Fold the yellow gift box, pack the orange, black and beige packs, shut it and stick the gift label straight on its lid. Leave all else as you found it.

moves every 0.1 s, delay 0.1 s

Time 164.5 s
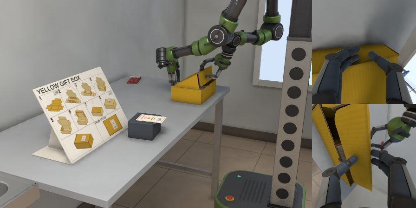C518 R565619750428560536447420527031t500476645i512524646m488524647e662568788 L527638770526591532537460584020t500519645i512482646m488482646e575561696

R504512498504500509500
R505513498504499508500
R505513498502499504500
R505512498499500497500m500499500
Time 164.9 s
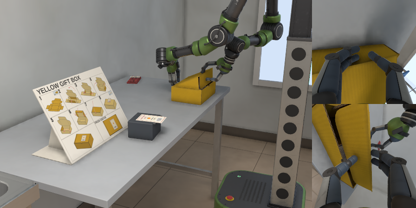C518 R566623749424552538453415523031t500476645i512524646m488524647e663568790 L527638770526591532537460584020t500519645i512482646m488482646e575561696

R504511498495500491500
R504511499493500485500
R503513500491499482500i500499500
R503517500490499481500
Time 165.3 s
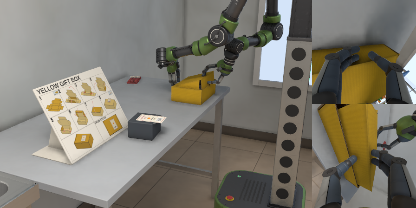C518 R568627749429561535445421527032t500475646i512524647m488524647e663568790 L527638770526591532537460584020t500519645i512482646m488482646e575561696

R503520499491499482500
R503524499493500486500
R502526499496500491500t500494501
R501525500t500488503
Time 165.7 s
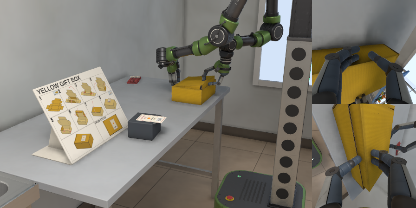C518 R569633748441576529432435533018t500488641i512524647m488524647e661568786 L527638770526591532537460584020t500519645i512482646m488482646e575561696

R499522500t500480506i500498500m500498499 Lm500502500
R498519501t500474510m500496499
Rt500467512i500496500
Rt500462513i500494500m500494499
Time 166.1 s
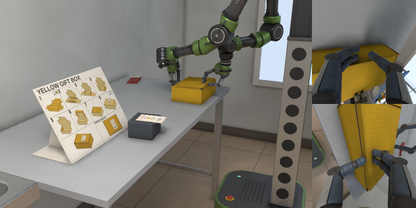C518 R570635748443577528431436534013t500496636i512527647m488527647e660568785 L528638770526591532537460584020t500519645i512482646m488481647e574561697

Rt500457513i500493499m500493498
Rt500453513m500492499 Lm500504499
Rt500450511i500493498m500492498
R497515502t500449510i500492498
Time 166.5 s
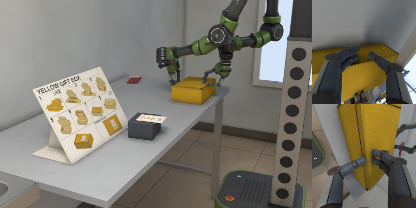C518 R570635748442577528431436534013t500496636i512526648m488526647e660568785 L527638770526591532537460584020t500519645i512482646m488481647e574561697

R498510501t500448510m500492498
R500505501 Lm500504499
R502501499
R504498498t500450509i500501500m500499500
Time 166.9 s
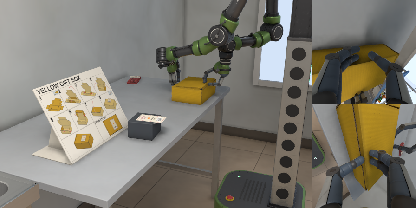C518 R569634748443577528431437534011t500491638i512520646m488519645e660568785 L527638770526591532537460584020t500519645i512482646m488482647e575561697

R506499497i500504501m500504501
R507501497
R506504497m500504501
Rt500463503 Lm500498500
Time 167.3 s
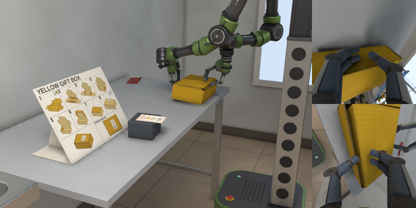C518 R571631747443578528430437534026t500478644i512522647m488521646e661568786 L528638770527591532537460584018t500519645i512482646m488485646e575561696

R501508500500500500500i500501500
hold
Rt500472501
Rt500476502
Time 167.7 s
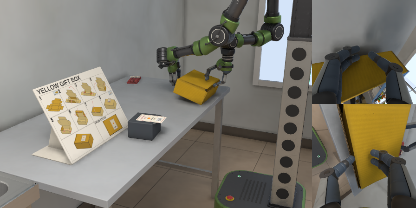C518 R573630747444579527429438534036t500469646i512523647m488523646e661568786 L528638769526591532537460584019t500519645i512482646m488483646e575561696

R496510502t500479502
Rt500484502
Rt500488502
Rt500491502
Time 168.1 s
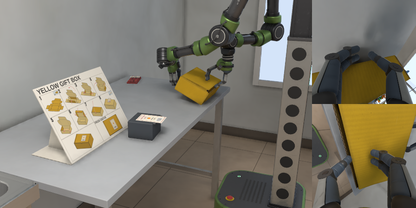C518 R573630746446580526428440535043t500463646i512523647m488523646e661568786 L528638769526591532537460584019t500519645i512482646m488483646e575561696

R494509503t500493503 L497501501
R494508503t500494503 L495500502
R494506503t500493503 L493500503
R495505503t500490502 L491500504
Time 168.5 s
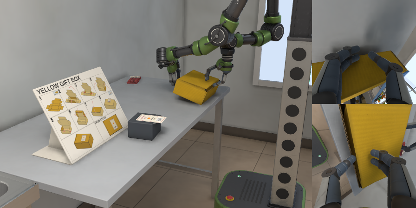C518 R572630747445579526429439535032t500474647i512523647m488523646e661568786 L527638770527591532537460584019t500519645i512482646m488483646e575561697

R495504502 L491500504
R496503502 L492499503
R496502502
R495502502 L498499501
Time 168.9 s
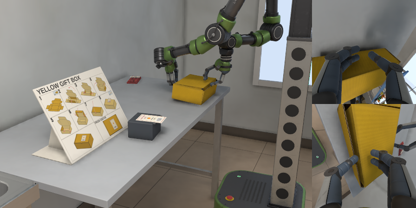C518 R570630748444578527430438534028t500478646i512523647m488523646e661568786 L524638771527591532536460584019t500519645i512482646m488483646e572559698

R494502503t500483502
R494502503 L500500500
R495502503t500482502
R495503503
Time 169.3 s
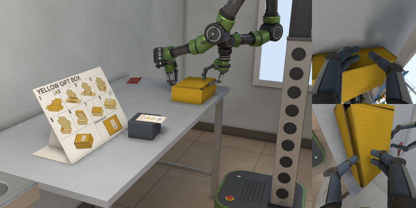C518 R568630749444578527430437534030t500476646i512523647m488523646e660568785 L524638771527591532537460584019t500519645i512482646m488483646e571559699

R496503502
R496504502
hold
Rt500485501
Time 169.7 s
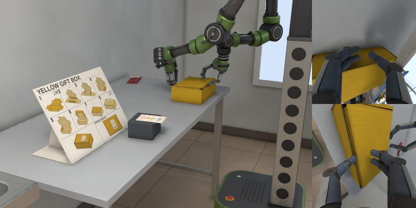C518 R567629749444578527430438534031t500474646i512523647m488523646e660569785 L524638771527591532537460584019t500519645i512482646m488483646e571559699

Rt500486501
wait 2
R500500500t500487502
R500496500
R501493500t500488502
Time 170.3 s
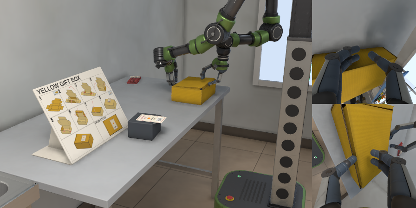C518 R567629749444578527430438534032t500474645i512523647m488523646e659569784 L524638771527591532537460584019t500519645i512482646m488483646e571559699

R503491499t500490502
R507493497t500494501
R510496495t500507499
R511507496t500511498
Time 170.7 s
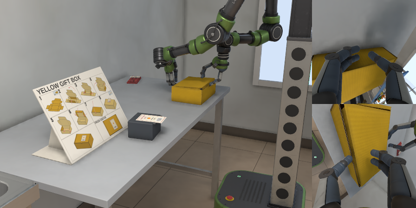C518 R567627749444578527430438534043t500463647i512523647m488523646e660569785 L524638771527591532536460584019t500519645i512482646m488483646e571559699

R509517497t500510498
R506524498t500506499
R503525499500499500500
R502522499
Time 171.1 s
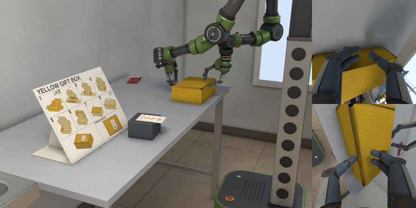C518 R570630748444578528430437534032t500473645i512523647m488523646e661568786 L524638771527591532537460584019t500519645i512482646m488483646e571559699

R501518499
R501514500
R501511500
hold
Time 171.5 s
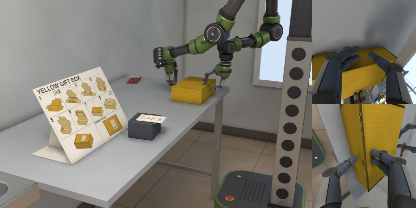C518 R570637748443578527430437534031t500475645i512524647m488523646e660568786 L524638771527591532537460584019t500519645i512482646m488483646e571559699

hold
hold
Ri500498500
hold
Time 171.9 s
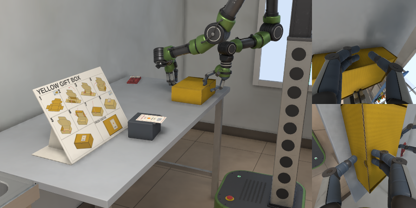C518 R571638748443577527430437533033t500475645i512525647m488525646e660568786 L524638771527591532537460584019t500519645i512482646m488483646e571559699

Ri500497500
R500501500i500499500m500499500 L499498500t500505500i500495500m500495500
R503494499t500504499i500496499m500497499 L493489501t500514500i500487500m500486500
R506485497t500506499i500495499m500496499 L486478502t500514500i500486500m500485500
R510474495m500496499 L481465498t500510500
R513467494t500498501i500500501m500500501 L481459491500501501500m500495500
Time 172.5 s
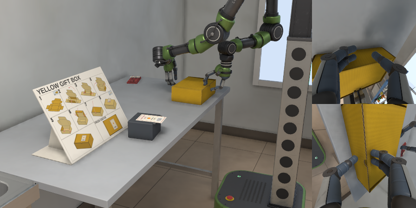C518 R571637748443578527430437533027t500478645i512522646m488523646e661568786 L522635772527591532537460584040t500530645i512472647m488472646e570558699

R514466493i500502501 L485463480500503505500
R513469494 L490473469499506510500
R510479496 L495485455498509517500
L498492443497511523500
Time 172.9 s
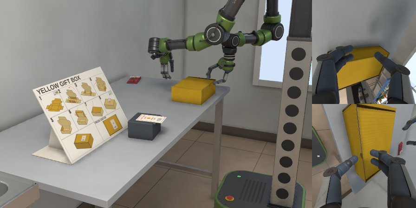C518 R575627746443578527430437534029t500477646i512523647m488523647e663568788 L516624767523592531540461583049t500534645i512467647m488468646e571560696

L500498430497513527500
R501498499 L502500422496514530500
L503502417495515530500
L504503416494515531500
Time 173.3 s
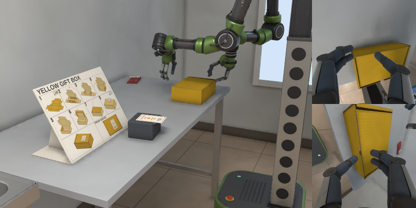C518 R576624745444578527430437534029t500476646i512523647m488523647e663568789 L515623747501596527559477577049t500534645i512467647m488467646e584566686

L504504415493515530500
L504504415492515529500
L504504415491516528500
L503504414490516528500
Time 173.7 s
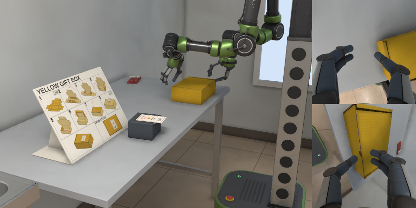C518 R576624745443578527430437534029t500476646i512523647m488523647e663568789 L515624720473594523574504567049t500534645i512467647m488467646e602569678

L504504414489516527500
R501500500 L504504414489515527500
L504504414488515526500
L503504414487515525500
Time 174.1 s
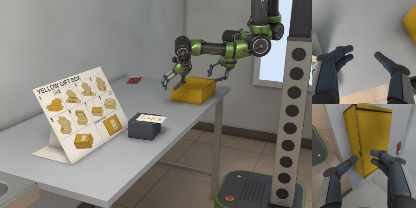C518 R576624745443578527430437534029t500476646i512523647m488523647e663568789 L515625693450584521579534552049t500534645i512467647m488467646e615569677

L503503414486516523500
L503503414485516523500
L503503414485516522500
L503502413484516521500
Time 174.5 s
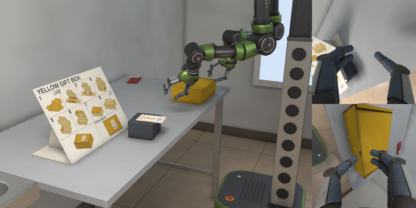C518 R576624745443578527430437534029t500476646i512523647m488523647e663568789 L516625666433571521573560532049t500534645i512467647m488467646e619568682

L503501413483516521500
L503501414483515520500
L503501419484514518500
L503501427485513516500
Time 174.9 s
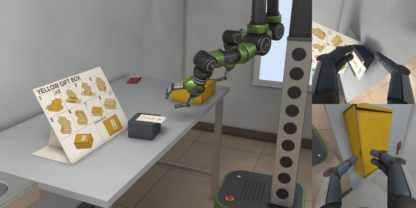C518 R576624745443578527430437534029t500476646i512523647m488523647e663568789 L516625639422558524561579509049t500534645i512467647m488467646e613569681

L503500438487510513500
L503500451489508510500
L503499468
L502499483496502503500
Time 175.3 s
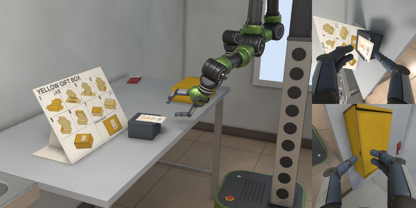C518 R576624745443578527430437534029t500476646i512523647m488523647e663568789 L517625618417548527547587490049t500534645i512467647m488467646e606569674

hold
hold
hold
hold
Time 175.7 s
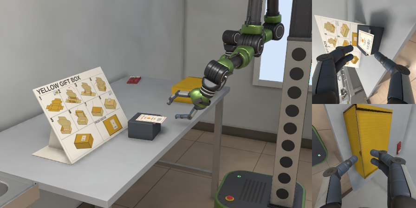C518 R576624745443578527430437534029t500476646i512523647m488523647e663568789 L517625614416547527545588486049t500534645i512467647m488467646e604569672

L498509501502500508500t500495500i500505500m500504500
L496520502505500516500
L493530502508500523500i500505500m500504500
L491533502508499526500t500495500i500505500m500504500
